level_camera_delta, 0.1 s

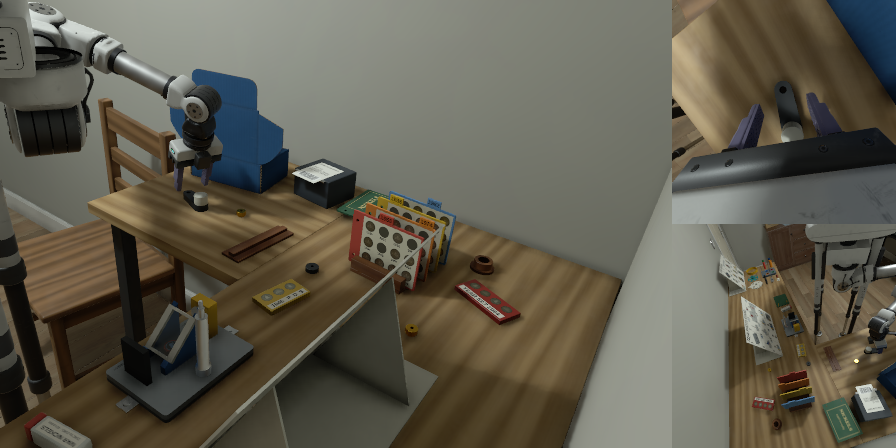R -302 553 1175, -20 95 24, 78 0 63, 58. Base. Camera 606, 4 48 88, 100 -9 0

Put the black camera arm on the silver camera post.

R499505502500500500500 B500500500
